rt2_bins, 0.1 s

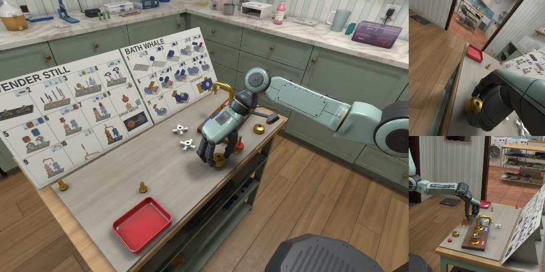R 554 175 43, 0 0 -100, 35 94 0, 37, tips 19 26 148, 31 82 150, 8 82 149, -13 51 67. Base. Camera 264 590 561, 49 -58 -65, -74 -67 4

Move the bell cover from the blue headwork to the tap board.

0 128 128 127 128 128 128 206 128 128 128 128 128 128 128 128 128 128 128 128 128 128 128
